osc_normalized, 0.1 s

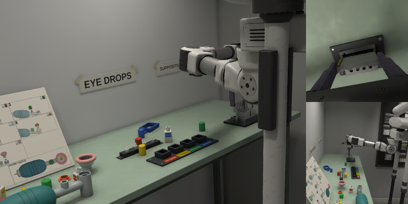R 640 -459 86, -1 1 -100, 0 -100 -1, 89. Base. Camera -300 870 485, 73 -64 -23, -67 -74 -8

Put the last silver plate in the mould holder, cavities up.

[0.001, 0.000, -0.013, 0.000, 0.000, 0.000, -0.42, 0.000, 0.000, 0.000]
